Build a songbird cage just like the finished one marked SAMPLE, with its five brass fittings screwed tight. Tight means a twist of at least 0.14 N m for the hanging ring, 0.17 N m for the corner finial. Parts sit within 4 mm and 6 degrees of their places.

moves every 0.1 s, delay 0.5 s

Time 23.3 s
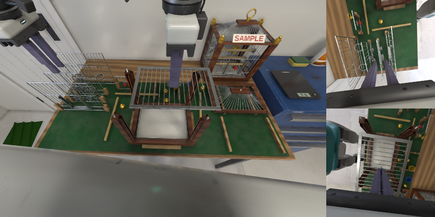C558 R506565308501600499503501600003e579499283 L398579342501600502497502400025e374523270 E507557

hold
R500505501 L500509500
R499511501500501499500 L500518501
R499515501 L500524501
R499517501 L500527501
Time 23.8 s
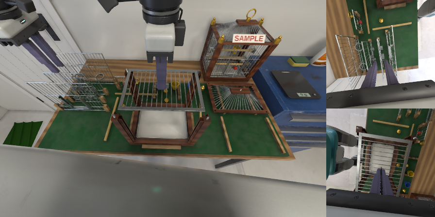C558 R500569309500600500502500600003e571500285 L398579342500600502497502400025e374523270 E507557

R500520500 L500528501
R500523500 L500527501501499499500
R500532500 L500522500
R500542500 L500515500501500500476
R500547499e498520507 L500508501
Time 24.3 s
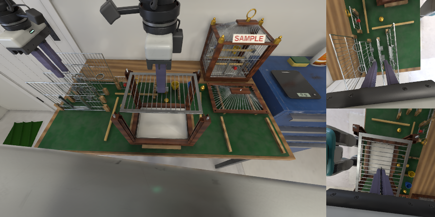C558 R500574310501600500503500600003e571502286 L398587342500600502497502400025e374525270 E507557

R500548500e496521507
R500548500e495523507 L500501500
R500548499e496524506
R500546500e495523505
R500542500
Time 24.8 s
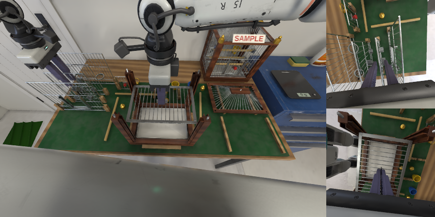C558 R499592310501600500503500600003e570510289 L398598343500600503498503400025e373528270 E507557

R501531500
R500520500
R500513500
R500510500
R500506500
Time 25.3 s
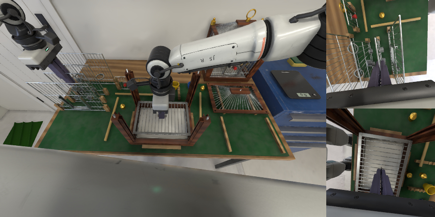C558 R499618310501600500503500600003e568523293 L398599343500600503497503400003e373529270 E507557

R500504500500500500517
hold
R500501500
hold
hold
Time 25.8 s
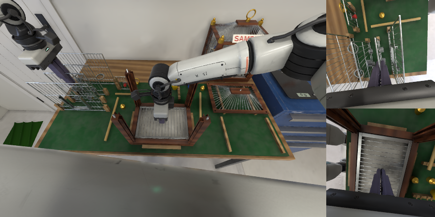C558 R499628310501600500503500600003e566529294 L398599343500600503497503400003e373529270 E507557

hold
hold
hold
hold
R501489500 L500488500
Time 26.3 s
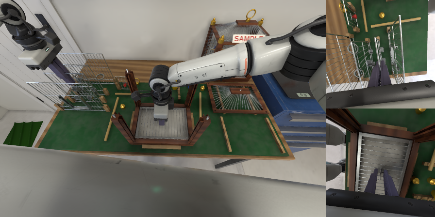C558 R499629310500600500503500600020e566530294 L398599343500600503497503400003e373529270 E507557

R503477500 L500476500
R511472499 L501467500
R521473498 L503464499500501500500
R532472498 L513465498499506500500
R540469497 L525467497499511500500
R544468496 L534467496500515501500e509483509
R544467495499500500500e542479479 L539464495500517501500e512482511
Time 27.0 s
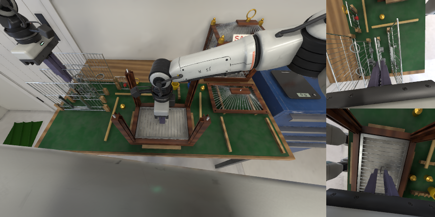C558 R501622309501600500503500600020e567527294 L398592343500600503498503400003e373528269 E507557

R544467496e540481476 L541462494500518501500e514483514
R544468496e538484474 L542463494500519500500e516482515
R544468496 L542465493500519500500
R544468496 L543465492499518501500
R545469496 L544469488499518501500
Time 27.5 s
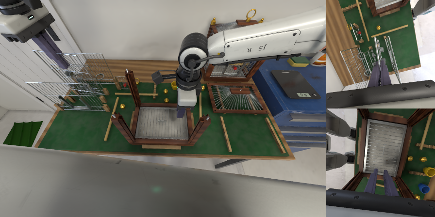C558 R520606308500600501503499600020e586517288 L409574341500600503480503402003e376521272 E507557

R546470496 L545473484499519500500e519482510
R547472496 L545478478499519499500e517479505
R549475496 L545483473499518499500e517479504
R550478496 L545490468498517499500e516485505
R551480496 L544496465497517499500e515490506
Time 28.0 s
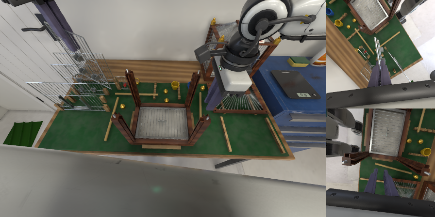C558 R544588306500600500503500600020e608509272 L433554337499600502447502415003e385511281 E507557

R549481496 L542499464497516498500e516492507
R546483496 L542500463497515498500e518492508
R536487497 L544499466498515499500e524490510
R525492499 L547498471498515499500e531489512
R513497500 L550495478499515499500e538488513
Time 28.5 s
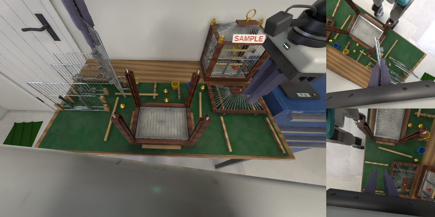C558 R570574304499600500503500600020e624509253 L457545323500600500421500438003e395501285 E507557

R504499500500500500500 L552492484500514499500e544487511
R500500500 L554489491502513500500e549487508
L554486498503513500500e552488505
L553484504504512500500e553490502
L552483508504511499500e553492498
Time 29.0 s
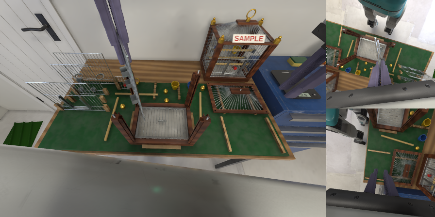C558 R589567302500600500503500600020e631513241 L481545305501600496407500464003e408496290 E507557

L551483510504510499500e553493493
L548484510504510500500
L538489508504508500500
L526495506503505499500
L514504504502503499500
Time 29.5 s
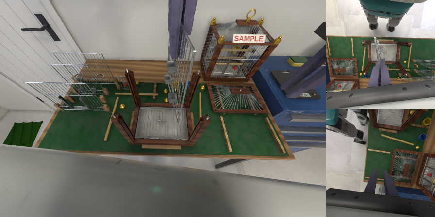C558 R590567302500600500503500600020e631513240 L511538303500600500401500488003e436489294 E507557

L505512503
L501510502
hold
hold
hold
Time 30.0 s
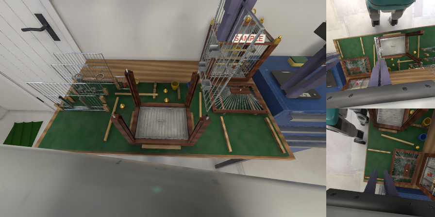C558 R590567302500600500503500600020e631513241 L531532307500600505400500502003e460487289 E507557

L500500500
L500503500
L500505500
L499505500
L499504499
L500503498
L500503498
